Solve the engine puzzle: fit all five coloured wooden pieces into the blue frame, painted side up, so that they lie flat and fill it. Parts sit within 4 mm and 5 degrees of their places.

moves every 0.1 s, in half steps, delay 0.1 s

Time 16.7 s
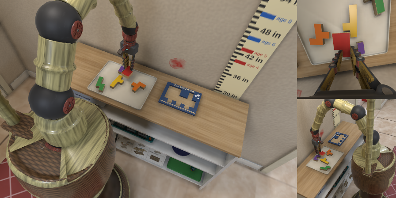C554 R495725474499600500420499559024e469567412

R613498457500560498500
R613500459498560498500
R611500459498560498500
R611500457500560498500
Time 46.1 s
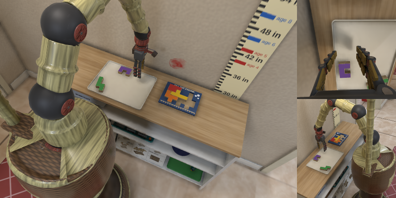C554 R502727473501600499466500406063e471570413

R444506531502498502500
R459510522
R474512514
R485510506
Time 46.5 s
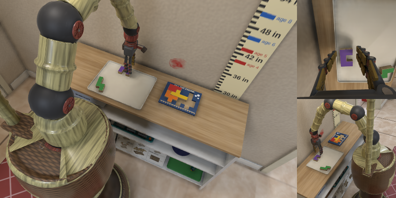C554 R491729480500600500467500406063e466572416

R492506501
hold
hold
R501502496
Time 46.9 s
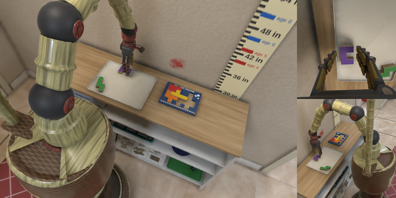C554 R489730481500600500467500406063e466572417

R501512496
R501522496
R501530496
R502528498500502500478
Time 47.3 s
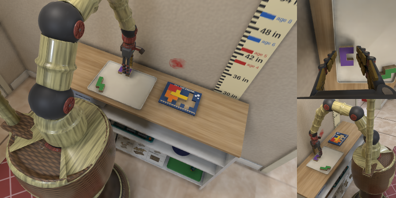C554 R489734480500600500467500406063e466575418

R502522498
R502512498
R499506496
hold
